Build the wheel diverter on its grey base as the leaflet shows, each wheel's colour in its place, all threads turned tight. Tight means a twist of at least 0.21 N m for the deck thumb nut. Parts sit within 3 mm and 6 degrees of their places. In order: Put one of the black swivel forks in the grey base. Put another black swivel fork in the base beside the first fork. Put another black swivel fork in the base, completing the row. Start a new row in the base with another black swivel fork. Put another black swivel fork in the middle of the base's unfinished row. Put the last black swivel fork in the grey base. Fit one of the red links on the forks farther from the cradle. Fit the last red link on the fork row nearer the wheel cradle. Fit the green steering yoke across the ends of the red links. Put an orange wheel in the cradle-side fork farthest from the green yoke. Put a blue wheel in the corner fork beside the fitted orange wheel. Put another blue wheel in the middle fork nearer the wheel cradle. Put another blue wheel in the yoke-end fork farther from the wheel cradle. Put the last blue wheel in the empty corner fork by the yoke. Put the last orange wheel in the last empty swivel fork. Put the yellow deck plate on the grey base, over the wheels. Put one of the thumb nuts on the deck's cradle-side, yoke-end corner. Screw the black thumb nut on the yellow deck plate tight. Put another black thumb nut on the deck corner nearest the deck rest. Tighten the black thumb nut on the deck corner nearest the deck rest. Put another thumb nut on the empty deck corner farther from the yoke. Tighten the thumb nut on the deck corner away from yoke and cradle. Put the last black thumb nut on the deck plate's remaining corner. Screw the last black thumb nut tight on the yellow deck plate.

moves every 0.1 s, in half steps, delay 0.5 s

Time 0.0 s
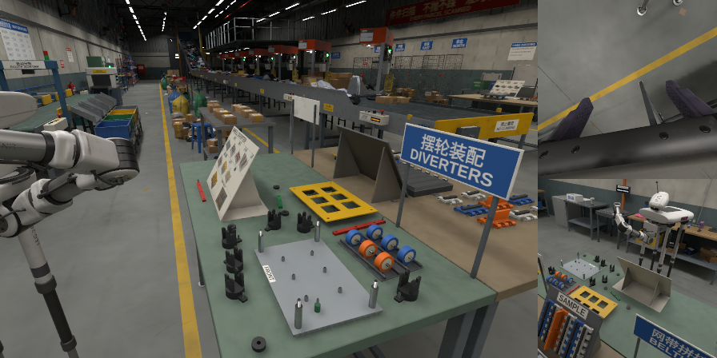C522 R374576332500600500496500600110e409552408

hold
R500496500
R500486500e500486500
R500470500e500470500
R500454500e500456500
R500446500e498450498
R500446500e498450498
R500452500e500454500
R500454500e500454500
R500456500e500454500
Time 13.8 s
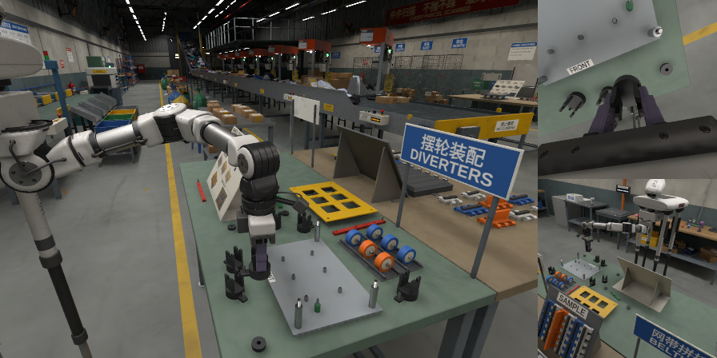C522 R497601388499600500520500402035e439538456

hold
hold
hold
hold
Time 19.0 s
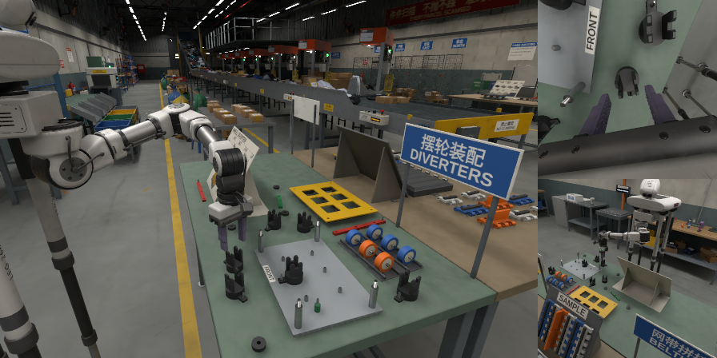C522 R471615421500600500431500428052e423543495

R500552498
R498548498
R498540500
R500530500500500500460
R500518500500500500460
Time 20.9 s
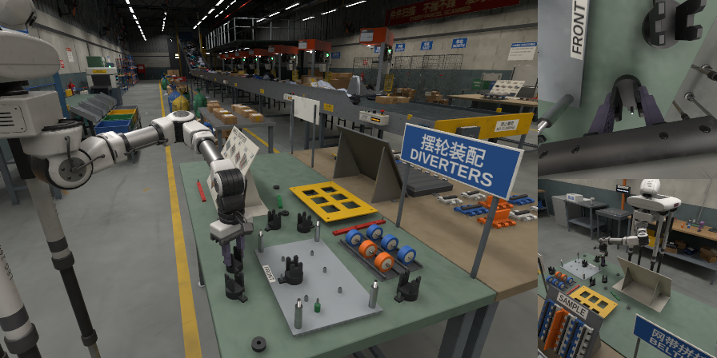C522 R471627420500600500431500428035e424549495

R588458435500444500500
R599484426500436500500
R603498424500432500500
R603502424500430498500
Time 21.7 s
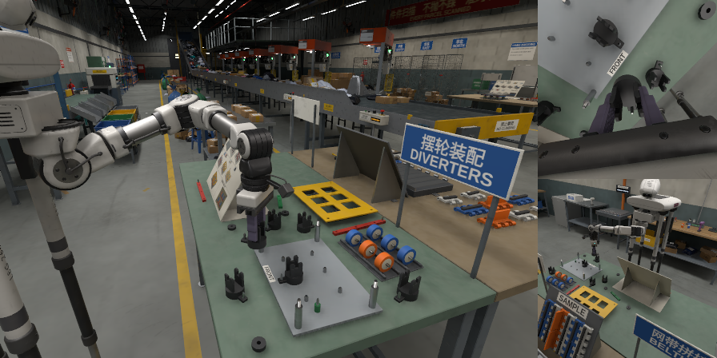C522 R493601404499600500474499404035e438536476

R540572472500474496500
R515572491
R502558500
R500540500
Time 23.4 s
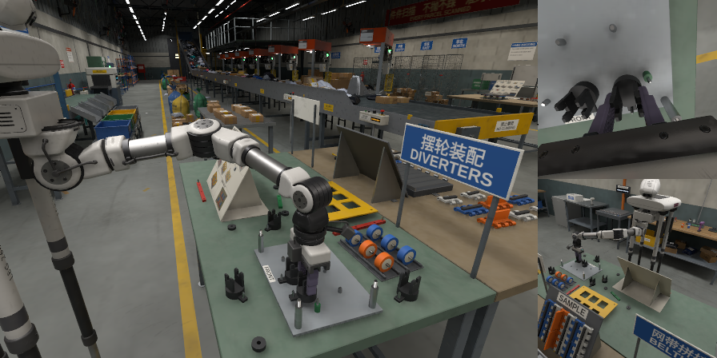C522 R517623386500600499531500405035e454550448

hold
R500502500500500500512
hold
hold
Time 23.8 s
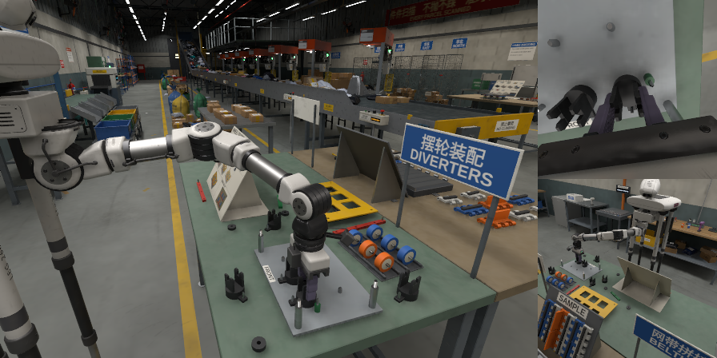C522 R517625386500600499530500405035e454551448

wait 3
R500484500
R500460500
R488432503500508500500
R467412509500524500500
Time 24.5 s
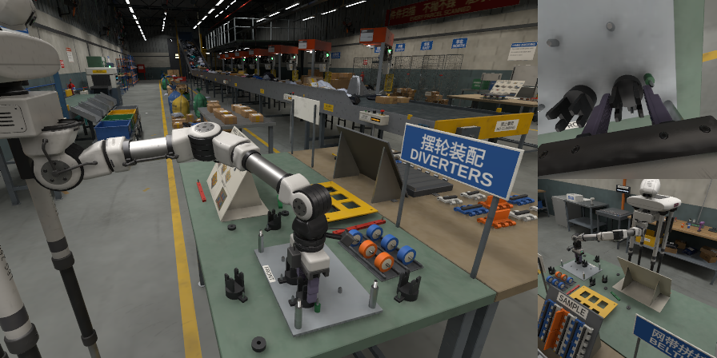C522 R517626386500600499530500405047e454551448

R437418516500546500503
R410450523500568500500
R392480526500582502500
R386496527500586502500
R388500525500584502500
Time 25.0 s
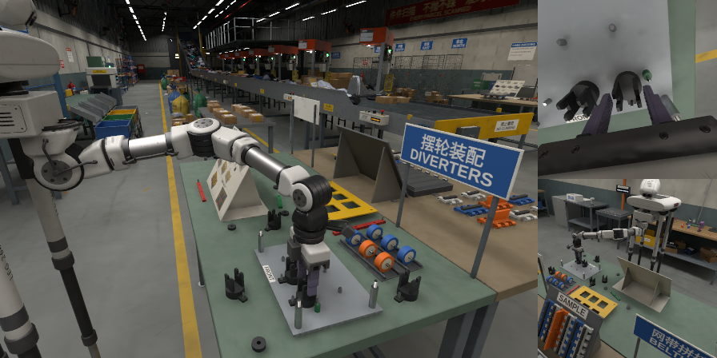C522 R516616386500600499526499403047e452545451

R392504524500582502500
R410516521500570502500
R435534514500550502500
R461544508500530502500
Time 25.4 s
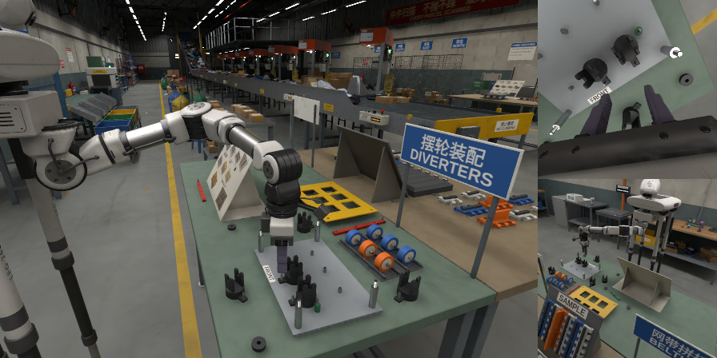C522 R497607391501600500479500402050e444538466

R482540504
R494526501
hold
hold
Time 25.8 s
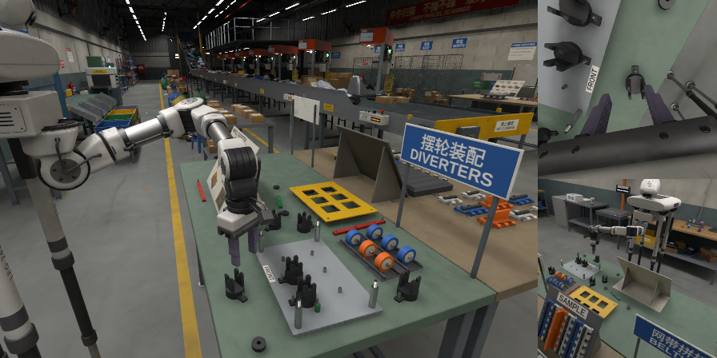C522 R476610396501600500430501428050e438539477

hold
R500518500500502502500
R500538500e506526501
R500550500e508536501
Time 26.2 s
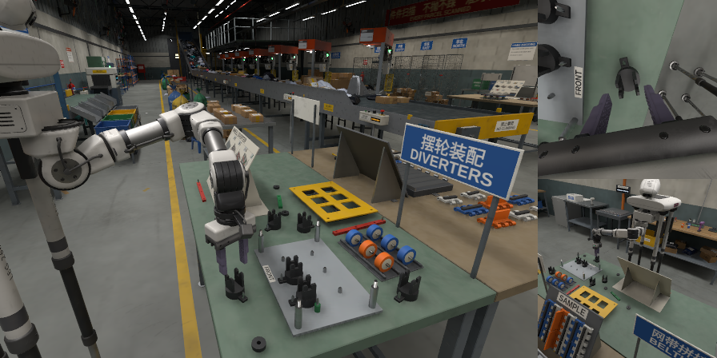C522 R474616396500600500427500432050e438541478

R500548500e508528497
R498538500
R498530500500500500460
R500516500500500500460
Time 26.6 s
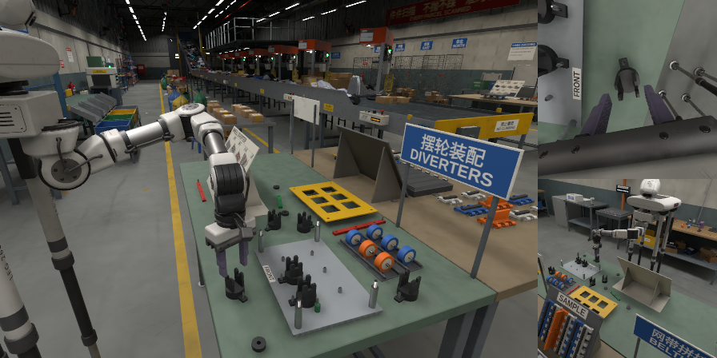C522 R474619396499600500426500433050e439544477

R500506500500500500460
hold
hold
R500500500500500500464
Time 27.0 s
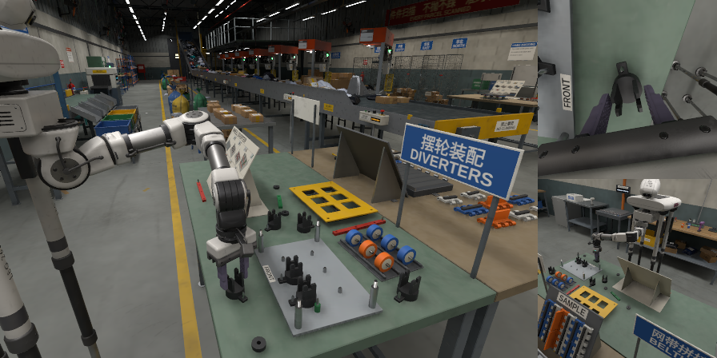C522 R474627396499600500426500433050e440548477

hold
hold
hold
hold
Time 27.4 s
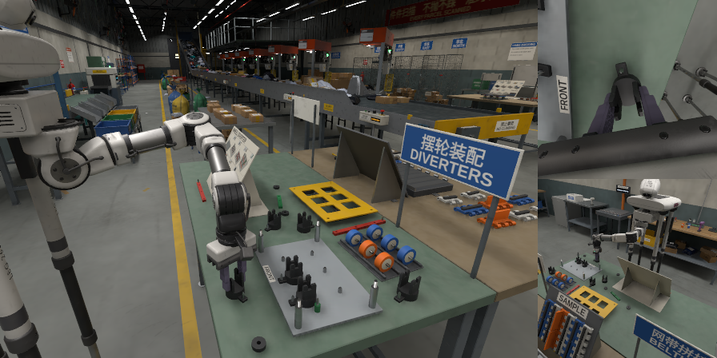C522 R474628396499600500426500433035e440549477

hold
R502468500
R502432500500502498500
R506396503500508498500
R511382511500520500500
R527400526500548502500
R542434536500574502500
R550470543502588500500
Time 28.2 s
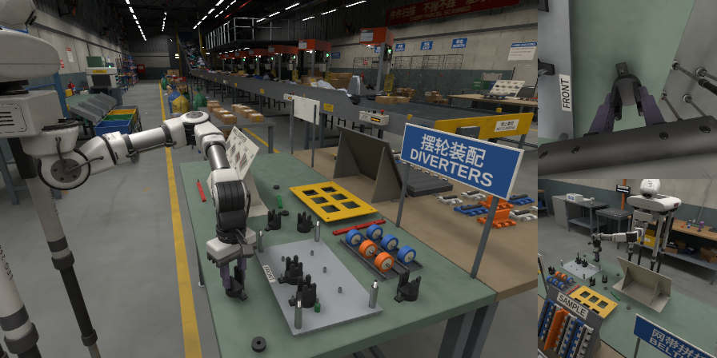C522 R474622396500600500426500433035e439545478

R551488545502592500500
R551498545500592498500
R551498545500592500500
R550500543500592500500
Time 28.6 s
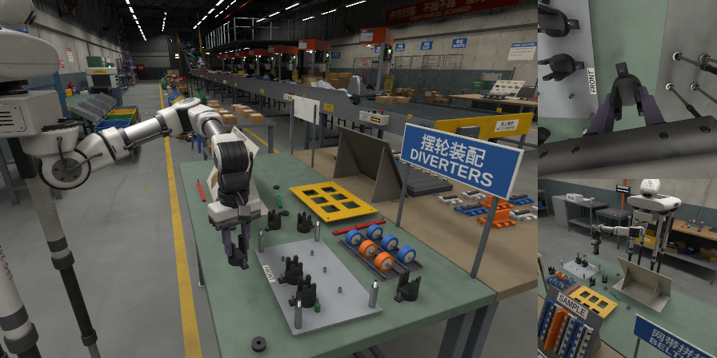C522 R479603401500600500409500459035e436538480

R550500543500594500500
R548504544500594498500
R548508544500592498500
R546526542500588498500
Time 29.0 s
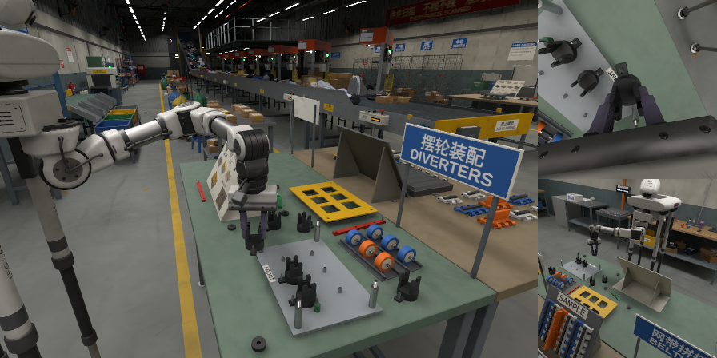C522 R489601410500600500402501521035e435542482

R544548536500580500500
R528566523502554500500
R513572511502526500500e502544502
R502560502
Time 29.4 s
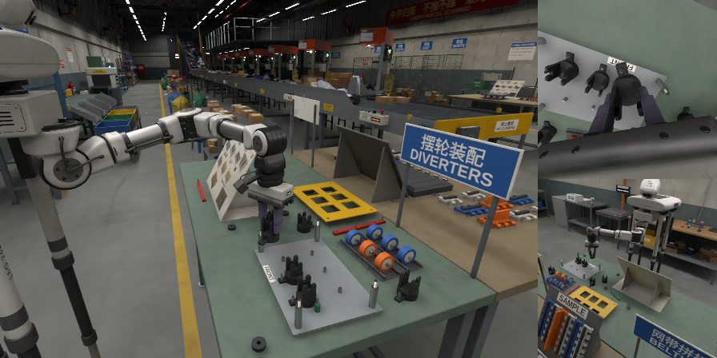C522 R499602419501600499435502576035e435547484

R500542500500502500500
R500520500
hold
hold
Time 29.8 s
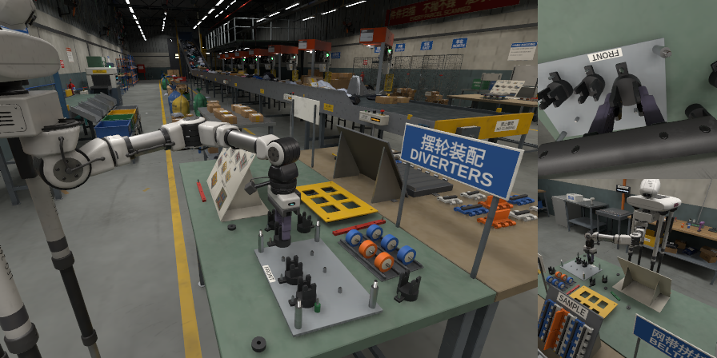C522 R505613424501600499469501595035e436554483

hold
R500508502
R502516504500500498500
R502522504
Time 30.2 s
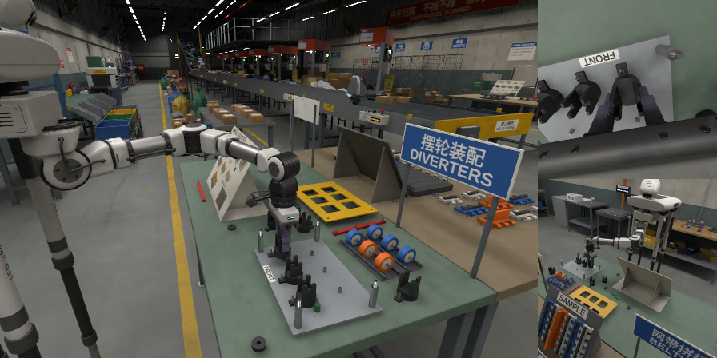C522 R505619424501600499470501595035e437558483

R502522502
R500522500
R500518500
R500510500
hold
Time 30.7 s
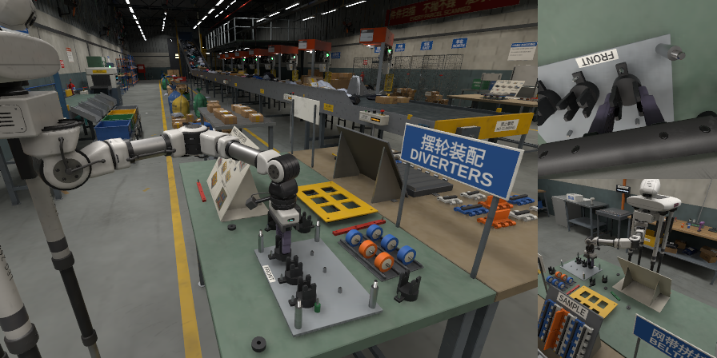C522 R506622424501600499470502595035e436559484

hold
R500502500502500500512
hold
hold
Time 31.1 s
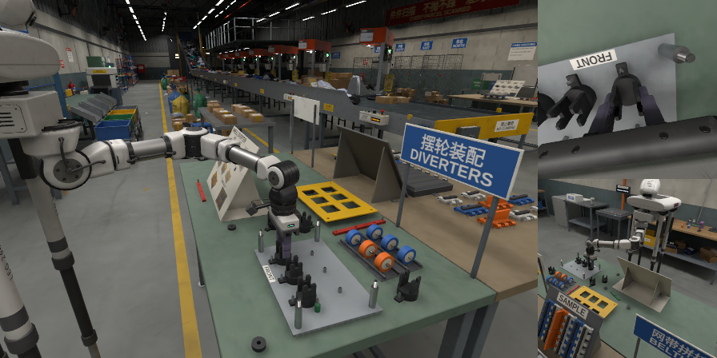C522 R506625424501600499470502595035e436561484

hold
hold
hold
R500484500
R500456500
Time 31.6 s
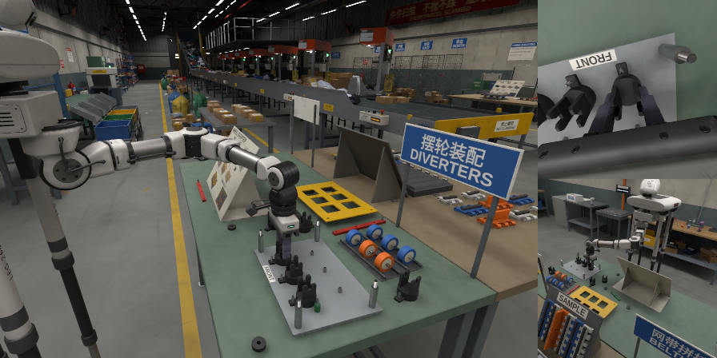C522 R506625424501600500470501595047e437560483

R500424516500496500500
R496406543500490500500
R493418579500480500503
R488454610500472502500
R486486630500468502500
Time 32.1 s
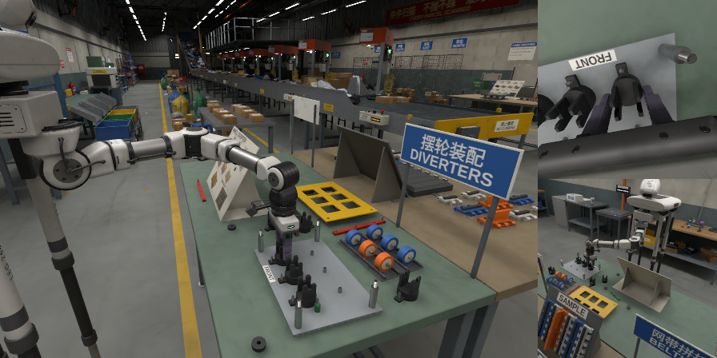C522 R506622424502600500470501595047e436559483

R487498636500466502500
R487500634500466502500
R486502628500466502500
R488516608502472502500
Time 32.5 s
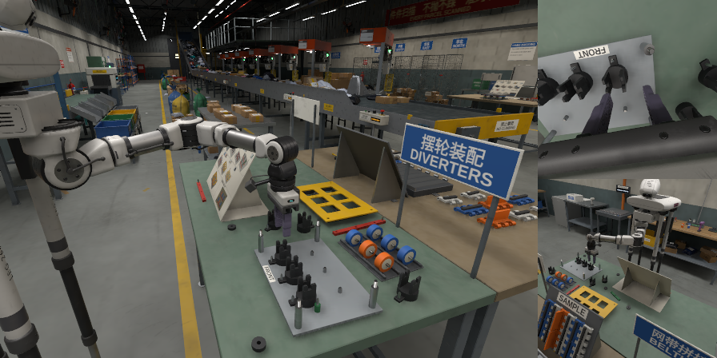C522 R505607435502600500461501592047e430551490

R491536577502480500500
R496546545500488500500
R498542522
R501526506
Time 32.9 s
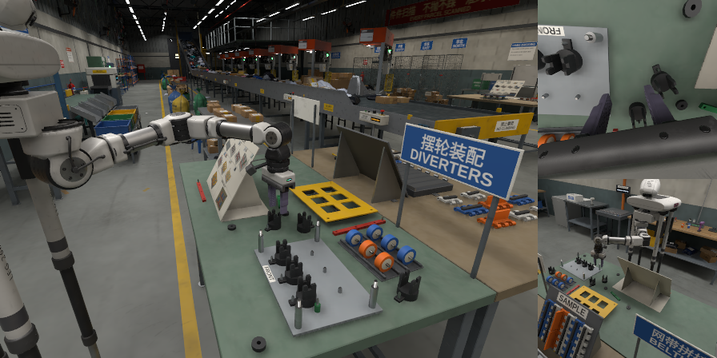C522 R502606462500600500441500580050e418551500

R500512500
hold
hold
hold
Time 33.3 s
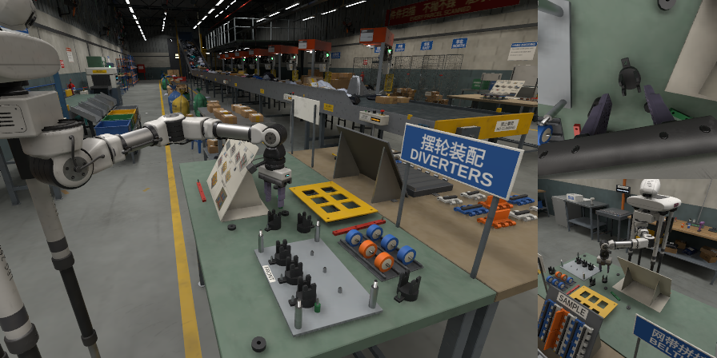C522 R501613476500600500431500572050e414554503

R500518498
R500536498502498500500
R500550498
R500546500500500500500
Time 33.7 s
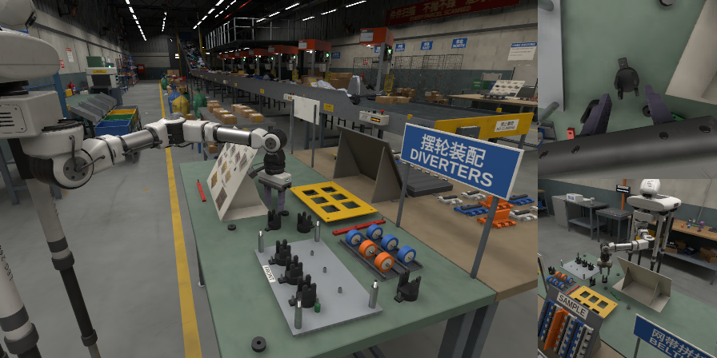C522 R501616477500600500431500572050e414555503

R500540500
R500530500500500500460
R500516500500500500460
R500506500500500500460e498512500
R500500500
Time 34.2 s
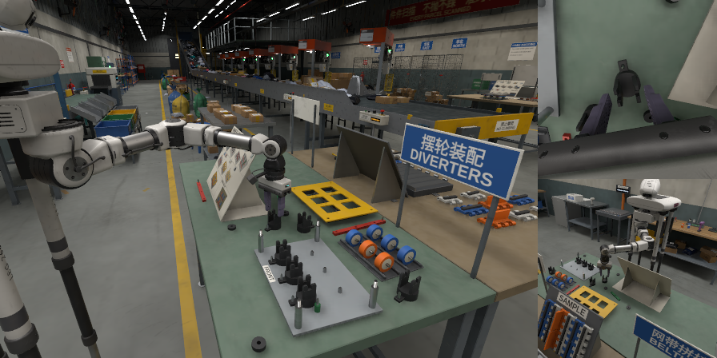C522 R501623476500600501430499571050e415559503

R500500500500500500461
hold
hold
hold
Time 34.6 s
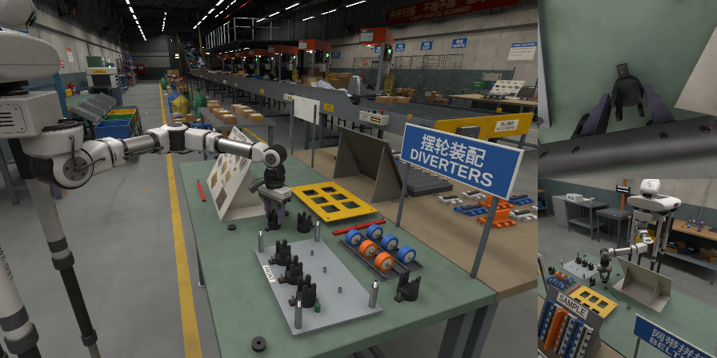C522 R501628477500600501430500571046e415561503

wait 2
R500474500
R500444500
R502408500
R505394493500502500500
R519398470500508500500
R535418442500516500500
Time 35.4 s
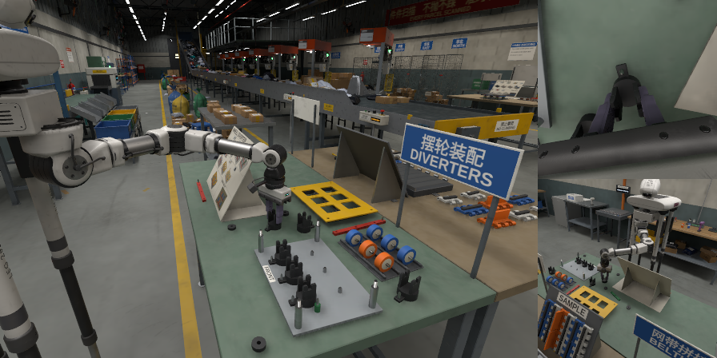C522 R501627476500600500430500572035e415561503

R550450417500524500500
R559478400500530500500
R562498392500532500500
R562502392500532500500
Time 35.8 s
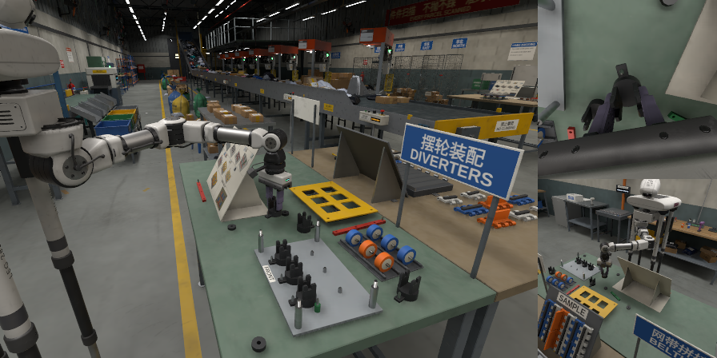C522 R501609476500600500431500572035e416551501

R562504394498532500500
R561508398498530498500
R548532417500524498500
R534558440500518498500
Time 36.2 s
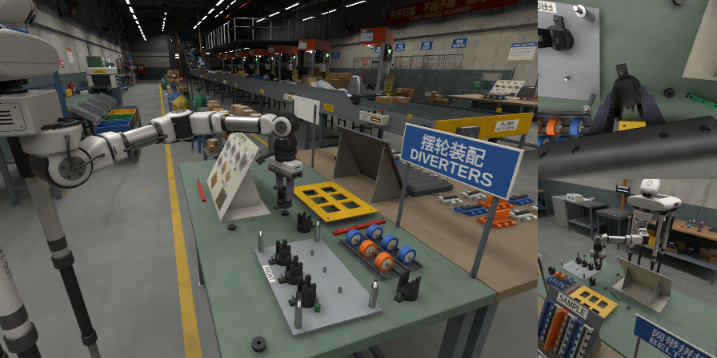C522 R511601458500600500445500583035e430548490

R519572468500510498500
R507568487
R500550500
R498534500500500500500
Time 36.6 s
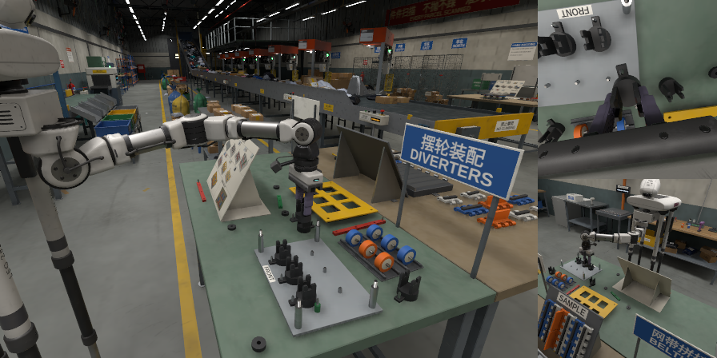C522 R524602437500600499464501593035e443550474

R500518500
hold
hold
hold
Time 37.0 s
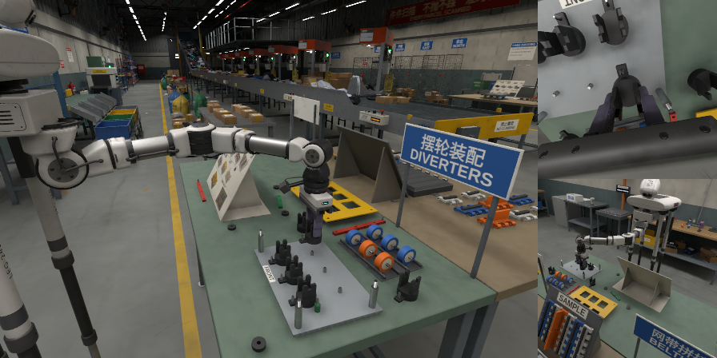C522 R527615431501600499469501595035e445557470

hold
R498508500500502500500
R498518500
R498524500
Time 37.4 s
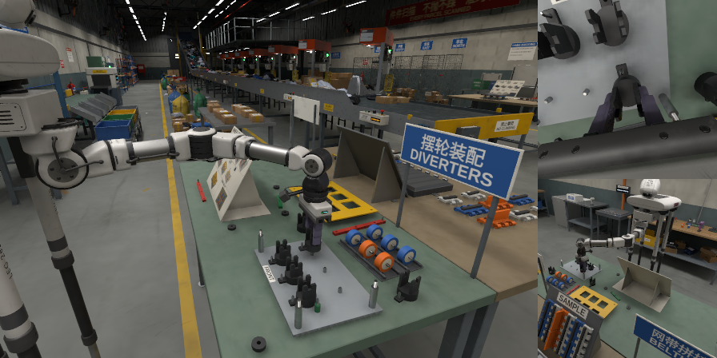C522 R527619431501600499469501595035e445558470

R500522498
R500522498
R500518498
R500512500
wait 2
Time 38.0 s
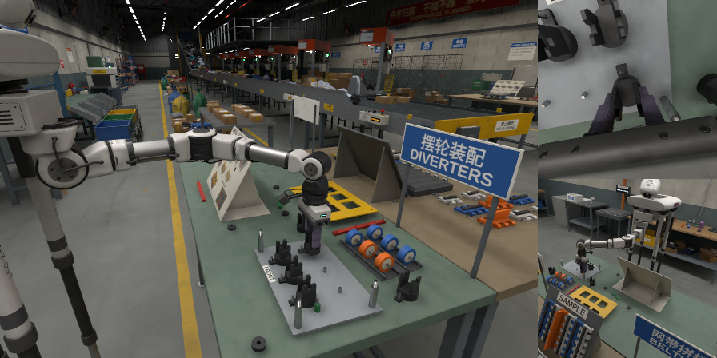C522 R527623431501600499470501595035e445560470

R500502500500500500512
hold
hold
hold
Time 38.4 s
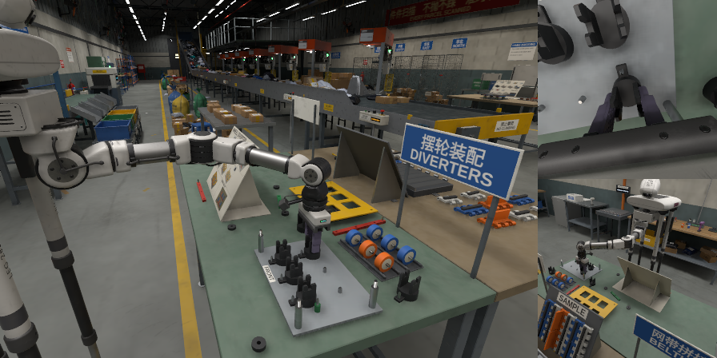C522 R527625431501600499470501595035e445561470

hold
hold
R500482500
R500454502
R500424518500498500500
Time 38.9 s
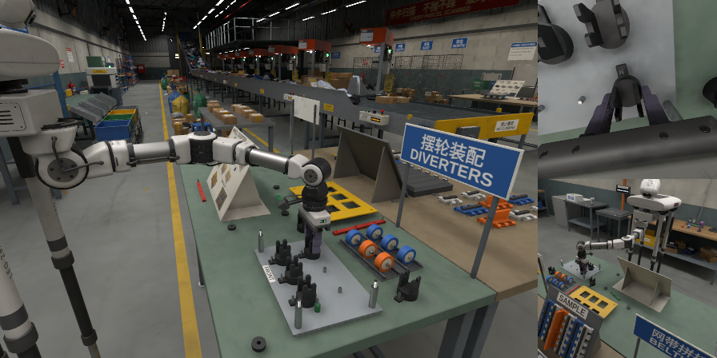C522 R527625431500600500470501595047e445561470

R500408546500494500500
R500420584500488500503
R497454617500482502500
R496486631500480502505
R496502631500480502500
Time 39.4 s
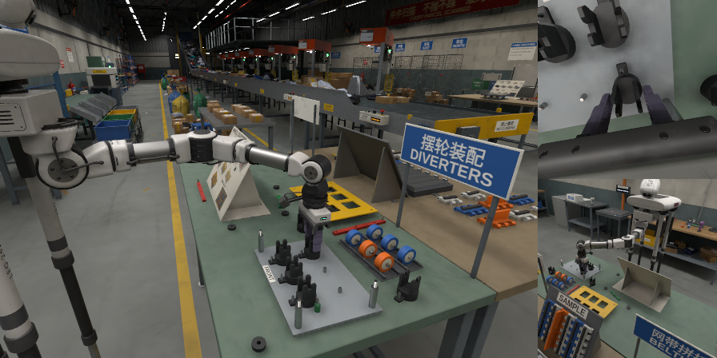C522 R527617432501600500470501595047e445557471

R497516613500484500500
R496536583500488500500
R497546551
R500542522502496500500
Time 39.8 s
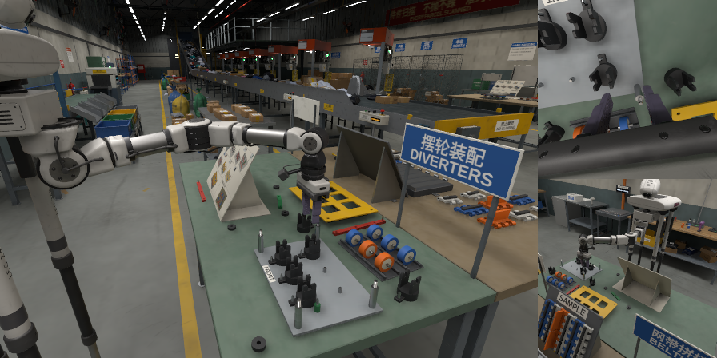C522 R526606449500600500462500592050e440552478

R501528508
R500512500
hold
hold
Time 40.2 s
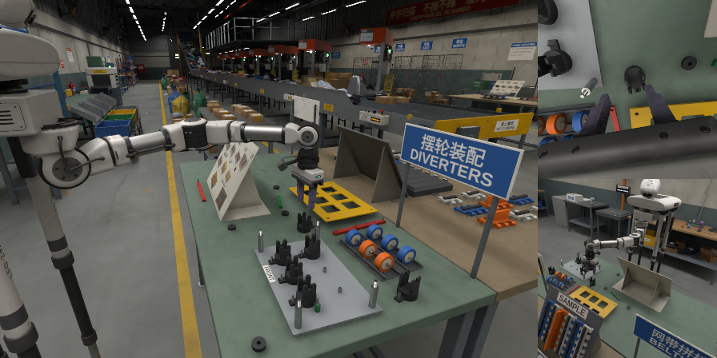C522 R526611470500600499452501588052e437555483

hold
R502518498
R502536496500498500500
R500548496
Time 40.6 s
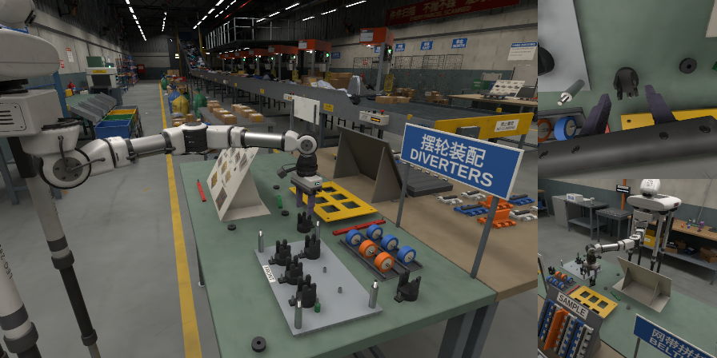C522 R526616472500600500451500587052e436557483

R500546500
R500538500
R500530500500500500460
R500516500500500500460
R500506500500500500460
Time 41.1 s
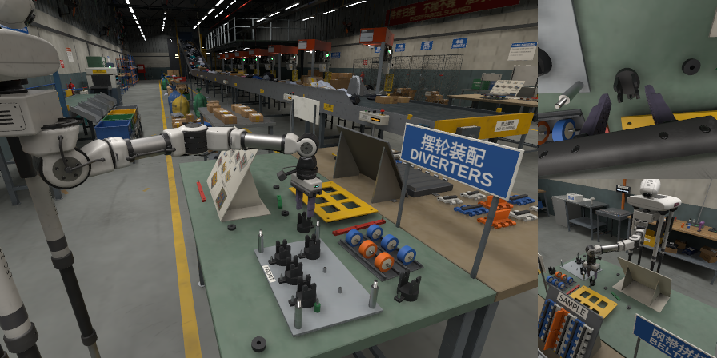C522 R526620471500600500450500587052e437559483

hold
hold
R500500500500500500464
hold
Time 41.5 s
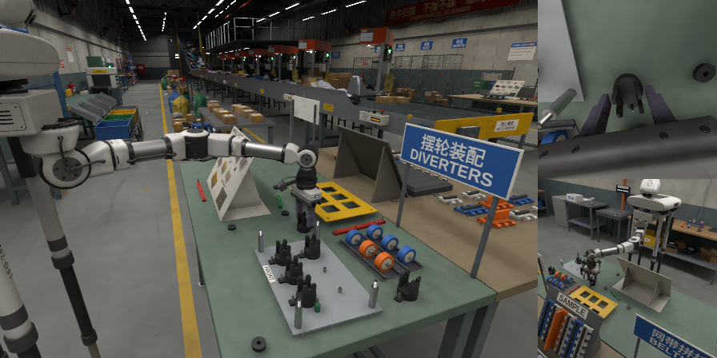C522 R526628471500600500450500587052e437563483

hold
hold
hold
hold
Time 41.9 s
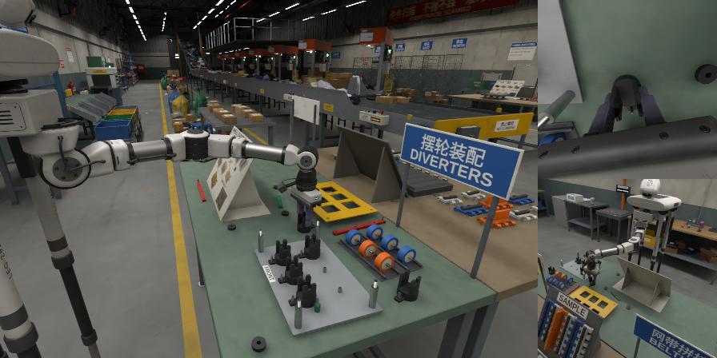C522 R526628471500600500450500587035e437563483

R500468500
R500434500500498500500
R502396496500492500500
R501384488500480500500
R505398467500454500500
R507432449500428500500
R508466437500414500500
R508484435502410500500
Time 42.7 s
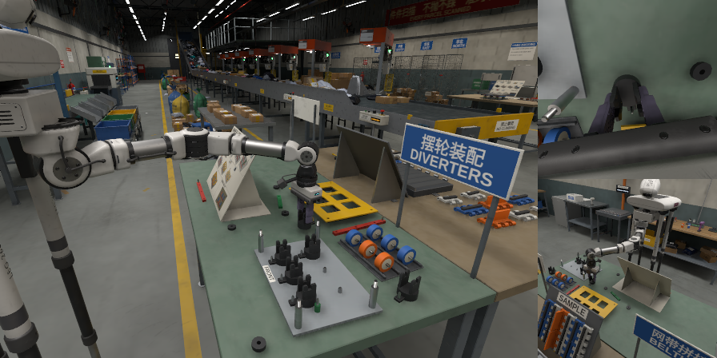C522 R526619471500600500449500586035e437557483

R508496435500408500500
R508500437500408500500
R508500437500408498500e518504474
R508500437500410498500
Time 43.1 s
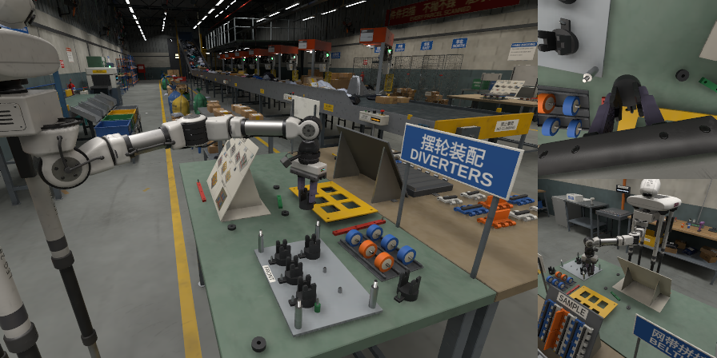C522 R527602464500600500422500562035e439549479

R508500435500410498500
R508498437500408500500
R506498435500408500500
R508500437500408500500
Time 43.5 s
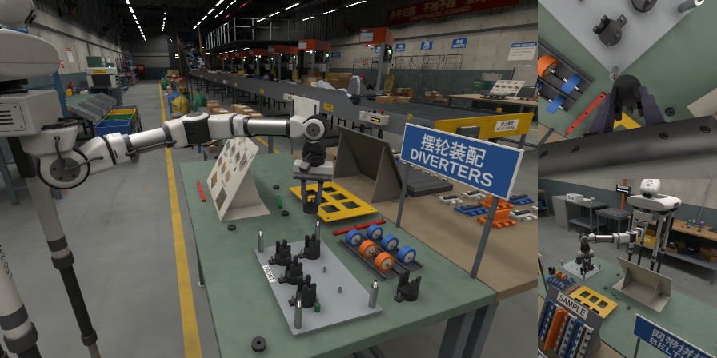C522 R529601451499600500400499504035e443548474

R508500437500410498500
R508500437500410498500
R508500435500410498500
R508506437500408500500
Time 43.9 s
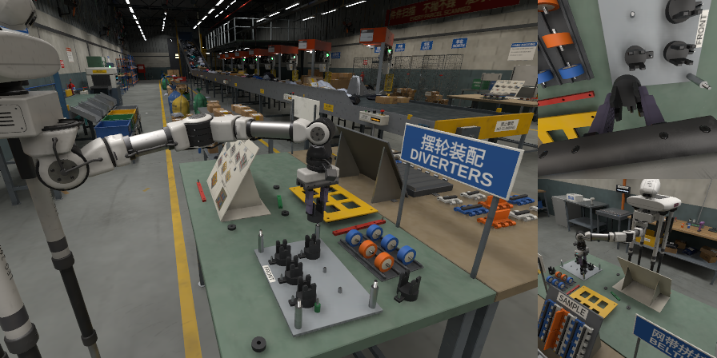C522 R530601438499600499417499444035e446548467

R506526439500412500500
R505548445500420498500
R505566463500448498500
R502570484500476500500
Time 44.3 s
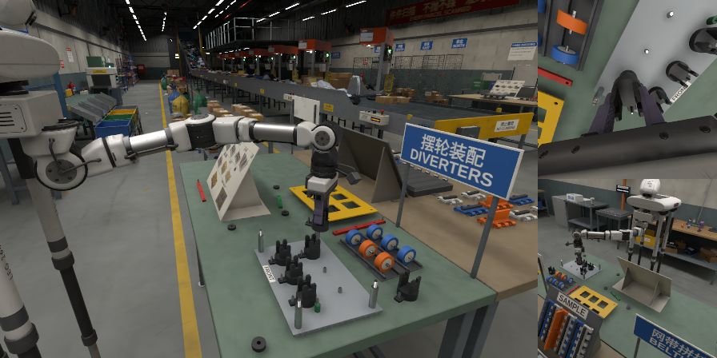C522 R532601425500600499467499406035e449547460

R500560496500492500500
R500542500
R500520500
R500506500
